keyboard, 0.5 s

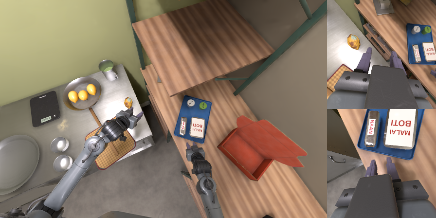R 169 883 103, -6 79 61, 99 0 11, 28. L -147 706 255, 29 71 64, 91 0 -41, 50. Base. Camera 965, 0 93 36, 100 0 0

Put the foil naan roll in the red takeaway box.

R> f28 L> f27
